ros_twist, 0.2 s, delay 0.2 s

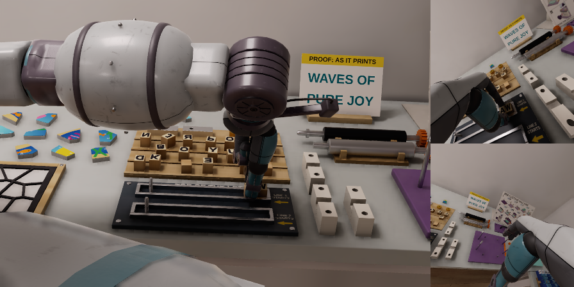R 774 -385 313, 0 0 -100, 100 0 0, 119, tips 21 -14 152, 30 130 154, 6 130 155. L 796 -48 35, 1 0 -100, -90 -43 0, 6, tips 21 -41 153, 24 -78 154, 9 -56 79. Camera 26 -273 502, 84 32 -45, 37 -93 5

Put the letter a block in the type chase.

right_twist: {linear: {x: 0.000, y: 0.000, z: 0.000}, angular: {x: 0.00, y: 0.00, z: 0.00}}
right_gripper: {position: 0.119}
right_thumb: {thumb_x: 0.000, thumb_y: 0.000, thumb_z: 0.000}
right_index: {index_x: 0.000, index_y: 0.000, index_z: 0.000}
right_middle: {middle_x: 0.000, middle_y: 0.000, middle_z: 0.000}
left_twist: {linear: {x: 0.000, y: 0.000, z: 0.000}, angular: {x: 0.00, y: 0.00, z: 0.00}}
left_gripper: {position: 0.010}
left_thumb: {thumb_x: -0.004, thumb_y: 0.013, thumb_z: 0.002}
left_index: {index_x: 0.000, index_y: -0.018, index_z: 0.001}
left_middle: {middle_x: 0.000, middle_y: 0.000, middle_z: 0.000}
